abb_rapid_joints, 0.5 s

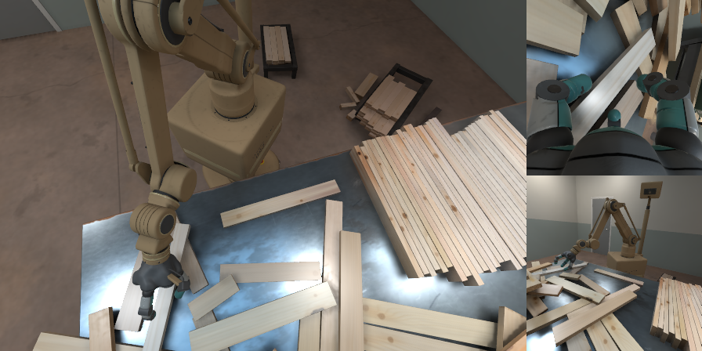R joints 78 43 153 11 45 46, 190 -636 60, 27 -67 -69, -68 -64 36, 67, tips 0 -44 120, 38 22 120, -38 22 119. Torso joints 49. Camera 407 -494 717, -20 39 -90, 89 46 1
MoveAbsJ [78.3,43.1,153.2,10.6,44.5,45.7], vmax, fine, tool0;
g_MoveTo 67.4;
Set_thumb [0.0,-44.0,119.8];
Set_index [38.0,22.0,120.0];
Set_middle [-38.4,22.2,119.2];
Set_torso [49.3];

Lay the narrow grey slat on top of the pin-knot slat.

MoveAbsJ [78.3,44.7,154.5,10.5,44.7,45.7], vmax, fine, tool0;
g_MoveTo 65.4;
Set_thumb [0.0,-42.0,119.8];
Set_index [36.0,21.0,120.0];
Set_middle [-37.4,21.2,120.3];
